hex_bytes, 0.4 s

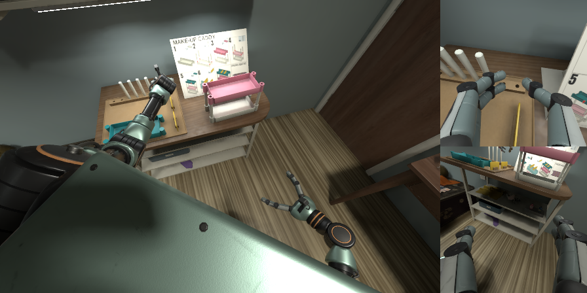R 234 641 191, -54 35 76, 74 -23 63, 126, tips 0 -75 146, 12 74 147, -12 74 147. L -312 551 738, -36 51 78, 91 1 42, 27, tips 0 23 145, 12 -21 147, -12 -21 147. Base. Camera 677, 0 86 52, 100 0 0

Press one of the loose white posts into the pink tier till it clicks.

80080080080080080000080080080080080080080080080077858B91BA258786A4C80800800800800800800800800800800800800
